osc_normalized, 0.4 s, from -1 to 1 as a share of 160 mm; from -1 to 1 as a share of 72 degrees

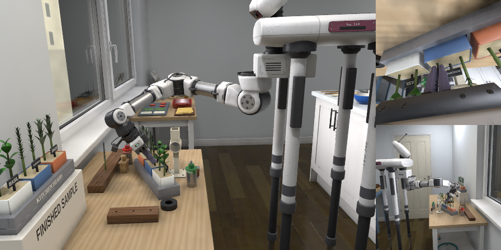R 635 101 98, -53 -22 -82, 39 -92 0, 4. Base. Camera 320 1207 539, 15 -96 -25, -99 -15 -3

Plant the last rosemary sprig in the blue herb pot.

[0.000, -0.002, 0.000, 0.000, 0.000, 0.000, 0.83, 0.000, 0.000, 0.000]
